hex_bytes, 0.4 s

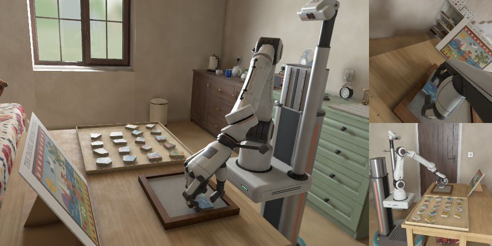R 93 502 788, -3 100 2, -81 -2 -59, 29, tips 23 32 155, 23 102 156, 9 62 97, -14 57 86, -31 57 78. Base. Camera 529, 2 30 96, 100 -7 0

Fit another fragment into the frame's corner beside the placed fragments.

5D87EA7457FF7FC850C9E8008008008007F480A8007FE83580280183E80D7EA837800800800
